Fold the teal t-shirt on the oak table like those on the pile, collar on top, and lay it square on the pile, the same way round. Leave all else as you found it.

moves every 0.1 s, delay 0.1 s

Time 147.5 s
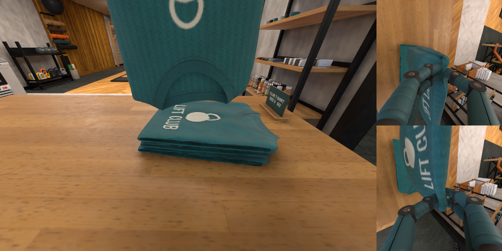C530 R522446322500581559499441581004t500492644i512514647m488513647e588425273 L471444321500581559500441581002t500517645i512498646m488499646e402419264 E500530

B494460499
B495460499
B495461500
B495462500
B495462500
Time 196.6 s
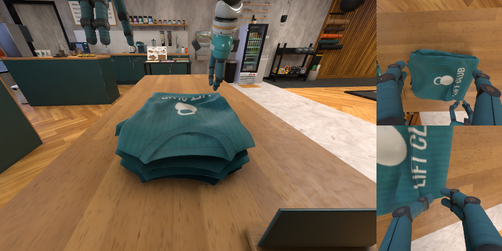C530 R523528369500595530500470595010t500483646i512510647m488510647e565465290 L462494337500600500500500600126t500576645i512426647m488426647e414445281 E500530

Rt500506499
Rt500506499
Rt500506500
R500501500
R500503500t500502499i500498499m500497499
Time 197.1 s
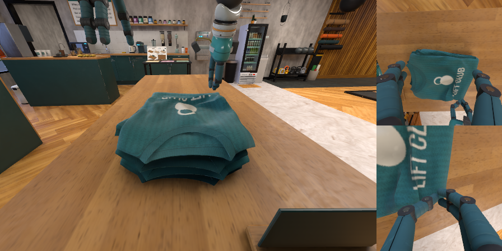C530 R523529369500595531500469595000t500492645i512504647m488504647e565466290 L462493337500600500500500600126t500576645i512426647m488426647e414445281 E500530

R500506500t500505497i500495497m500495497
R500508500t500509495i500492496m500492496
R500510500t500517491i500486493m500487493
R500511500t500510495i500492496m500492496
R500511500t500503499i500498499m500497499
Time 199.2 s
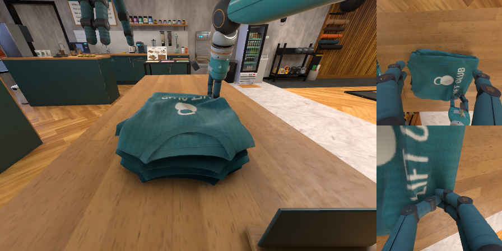C530 R523541371500595532500468595000t500498643i512498645m488498645e563473290 L462494337500600500500500600126t500576645i512426647m488426647e414445282 E500530

R500501505
R500501505501500500500
R500501506
R501501506501501500500
R500501506502501500500
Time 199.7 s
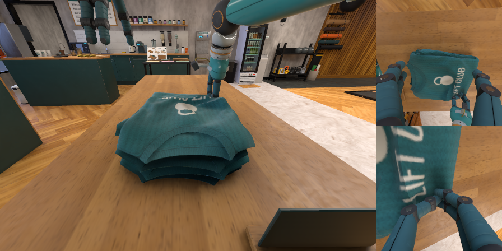C530 R523541373500594533499467594000t500498643i512498645m488498645e560473290 L462493337500600500500500600126t500576645i512426647m488426647e414445282 E500530

R500501506
R500501505
R501501505501500500500
R501501505
R500501504
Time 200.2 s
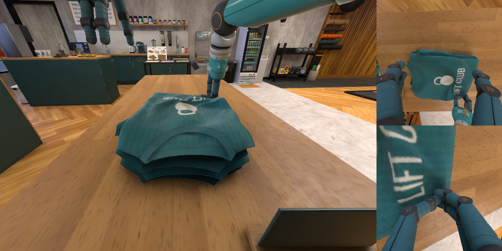C530 R523541376500594535500465594000t500498643i512498645m488498645e557474290 L462493337500600500500500600126t500576645i512426647m488426647e414445282 E500530

hold
hold
hold
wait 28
R500501501501500500500
R500501502
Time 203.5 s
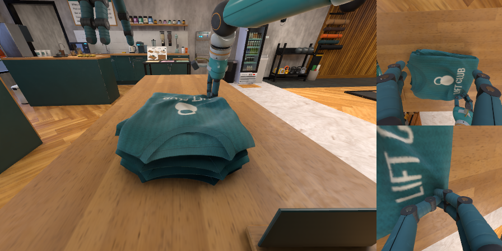C530 R523541377500593536500464593000t500498643i512497645m488497645e556474290 L462494337500600500500500600126t500576645i512426647m488426647e414445281 E500530

R500501502
R500501503501500500500
R500501503
R500501503501500500500
R500500503
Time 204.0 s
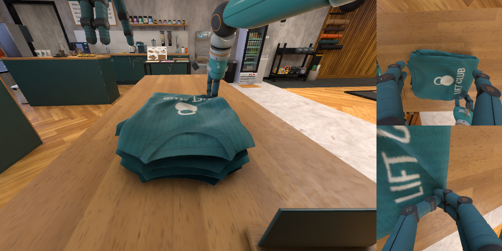C530 R523541378500593537500463593000t500498643i512497645m488497645e555475290 L462494337500600500500500600126t500576645i512426647m488426647e414445281 E500530

R500500502501500500500
R500494501
R500488500
R500483500
R500481500
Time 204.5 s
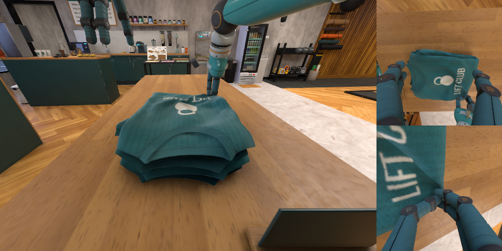C530 R523538379500592538500462592000t500498643i512497645m488497645e555473290 L462493337500600500500500600126t500576645i512426647m488426647e414445281 E500530

R500480500
R500480499
R500480499
R500481499499499500500t500503499i500500499m500500499e499486500
R500483496497499500500
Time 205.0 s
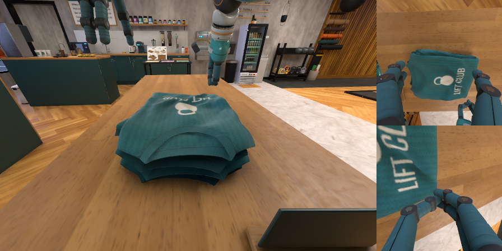C530 R523527379500592539500461592000t500498643i512497645m488497645e558468290 L462493337500600500500500600126t500576645i512426647m488426647e414445281 E500530

R500483494496500500500t500505498i500498498m500498498
R500486490496500500500
R499486487496500500500t500501499i500499499m500499499
R501487484496500500500t500496501i500503501m500503501
R500490483496500500500t500495501i500503501m500503501
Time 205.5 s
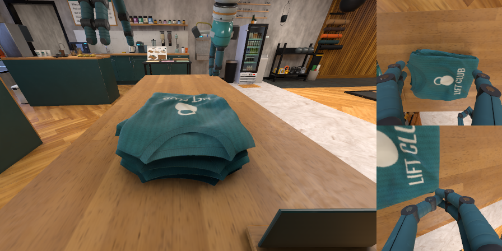C530 R523519374500595533500467595000t500498643i512500645m488500645e560461290 L462494337500600500500500600126t500576645i512426647m488426647e414445281 E500530

R500492484497500500500t500496501
R500493484497500500500
R500495485497500500500m500503501
R500497488t500496501i500503501
R500499493
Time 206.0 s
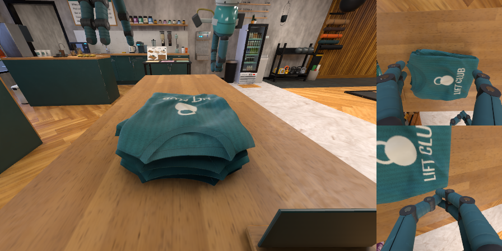C530 R523514365500596527500473596000t500497643i512501645m488501645e567458289 L462494337500600500500500600126t500576645i512426647m488426647e414445281 E500530

R500500498499500500500
Rt500496501i500504501m500504501
hold
Rt500496501
Rt500495501
R500499498t500489504i500510504m500511504
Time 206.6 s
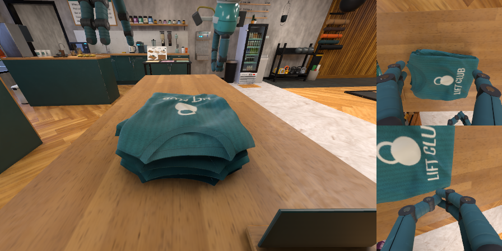C530 R523514364500597526500474597000t500496642i512501645m488501645e569458289 L462494337500600500500500600126t500576645i512426647m488426647e414445281 E500530

R500496495499500500500t500465510i500534509m500532508
R500493492497500500500t500441506i500553506m500557506
R499492490497500500500t500443500i500563498m500560500
R500491489497500500500t500459494m500543495
R500490488496500500500t500481494m500522493
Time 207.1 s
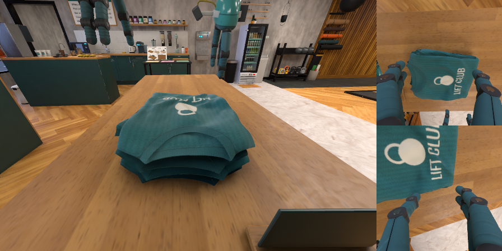C530 R523511360500597523500477597093t500442651i512552654m488553654e570456289 L462494337500600500500500600126t500576645i512426647m488426647e414445281 E500530

R500489487496500500500m500508496
R500489486496500500500i500502498m500504497e506490498
R500488485496500500500t500500499i500501498m500504497e505489498
R500488484495500500500i500501498m500504497
R500486485495500500500i500503498m500505497
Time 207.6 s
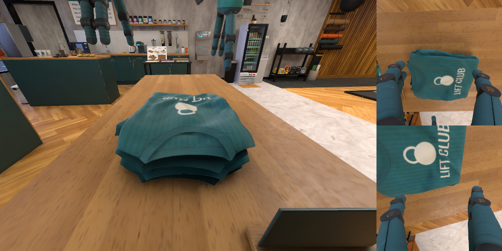C530 R523505353500599516500484599126t500424645i512572649m488570650e573451288 L462494337500600500500500600126t500576645i512426647m488426647e414445282 E500530

R500488484495500500500t500501500i500504496m500504496
R499488484496500500500i500504496
R500488485496500500500i500503497m500503497
R500488486496500500500
R500489487496499500500
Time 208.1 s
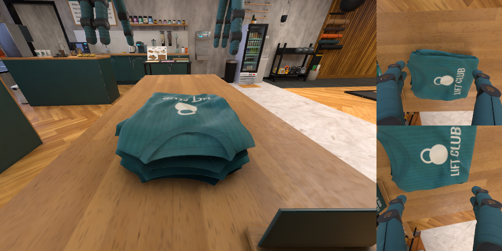C530 R523498344500600508500492600126t500425645i512572647m488572647e576448287 L462494337500600500500500600126t500576645i512426647m488426647e414445281 E500530

R499490487496500500500
R500490488496500500500
R500491490497500500500
R500493492498500500500
R500496494498500500500
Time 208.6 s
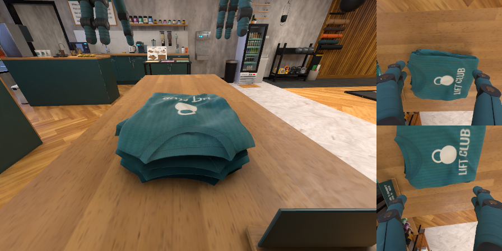C530 R523493338500600502500498600126t500425645i512574647m488573647e577445286 L462494337500600500500500600126t500576645i512426647m488426647e414445281 E500530

hold
hold
hold
B497500500
B488500500
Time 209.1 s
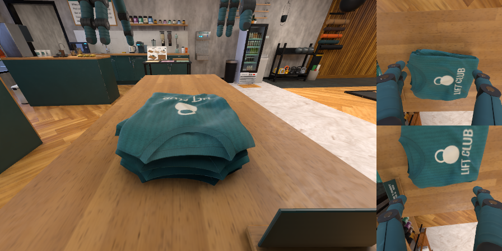C530 R523492336500600500500500600126t500425645i512574647m488573647e577445286 L462494337500600500500500600126t500576645i512426647m488426647e414445281 E500530

B475500500
B462500500
B451500500
B444500500
B440500500
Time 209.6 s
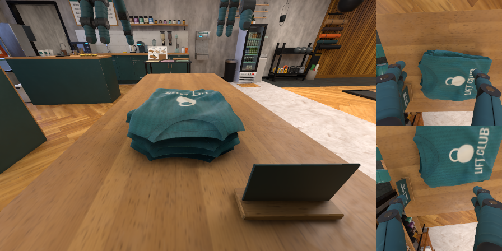C530 R523491336500600500500500600126t500425645i512574647m488573647e577445289 L462493337500600500500500600126t500576645i512426647m488426647e414445284 E500530

B438500500
R500500500 B439500500
B444500499
B450500499
B460500500
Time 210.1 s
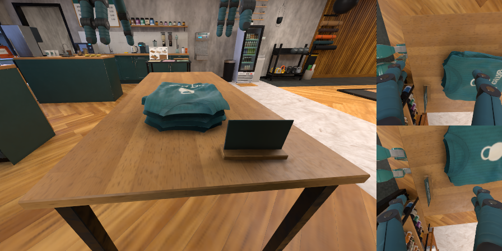C530 R523491336500600501500499600126t500425645i512574647m488573647e577445289 L462493337500600500500500600126t500576645i512426647m488426647e414445285 E500530

B472500500
B485500500
hold
hold
hold
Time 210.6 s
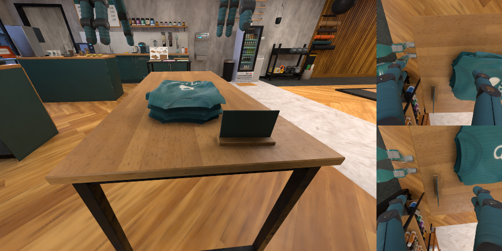C530 R523492336500600500500500600126t500425645i512574647m488573647e577445286 L462494337500600500500500600126t500576645i512426647m488426647e414445282 E500530

hold
hold
hold
hold
hold
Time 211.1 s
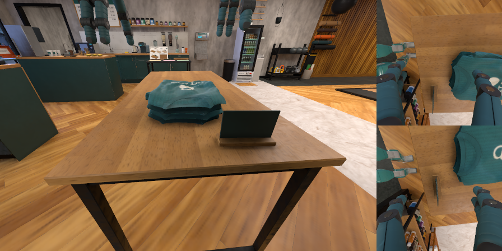C530 R523491336500600500500500600126t500425645i512574647m488573647e577445286 L462493337500600500500500600126t500576645i512426647m488426647e414445282 E500530

hold
hold
hold
hold
hold
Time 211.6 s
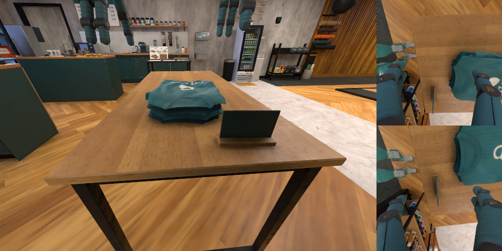C530 R523492336500600500500500600126t500425645i512574647m488573647e577445286 L462494337500600500500500600126t500576645i512426647m488426647e414445281 E500530

hold
hold
hold
hold
hold
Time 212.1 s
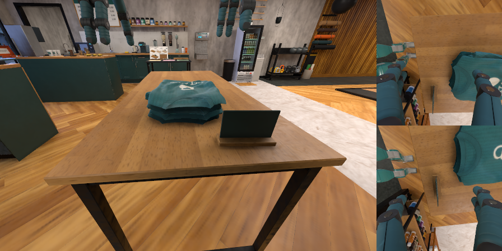C530 R523492336500600500500500600126t500425645i512574647m488573647e577445286 L462494337500600500500500600126t500576645i512426647m488426647e414445281 E500530

done
